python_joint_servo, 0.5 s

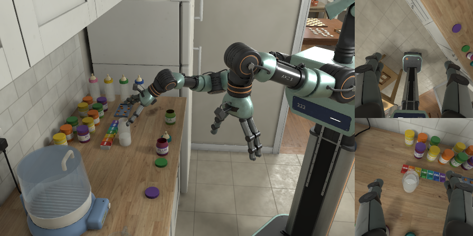R joints 19 57 95 27 -76 120, 592 -625 1076, 57 -48 -67, -52 -84 15, 126, tips 0 -75 146, 12 74 147, -12 74 147. L joints 108 -22 7 7 -114 114, 623 -6 1265, 0 0 -100, 0 -100 0, 126, tips 0 75 145, 12 -74 147, -12 -74 147. Torso joints 735. Camera 1188 428 1753, -55 -66 -51, -77 64 0
right.servo_j([0.340, 1.002, 1.652, 0.465, -1.320, 2.092])
right.gripper.move(0.126)
right.move_thumb(0.000, -0.075, 0.146)
right.move_index(0.012, 0.074, 0.147)
right.move_middle(-0.012, 0.074, 0.147)
left.servo_j([1.879, -0.390, 0.127, 0.124, -1.983, 1.994])
left.gripper.move(0.126)
left.move_thumb(0.000, 0.075, 0.145)
left.move_index(0.012, -0.074, 0.147)
left.move_middle(-0.012, -0.074, 0.147)
torso.move(0.735)

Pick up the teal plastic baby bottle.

right.servo_j([0.337, 1.035, 1.634, 0.618, -1.379, 2.224])
left.servo_j([1.878, -0.390, 0.128, 0.124, -1.983, 1.994])
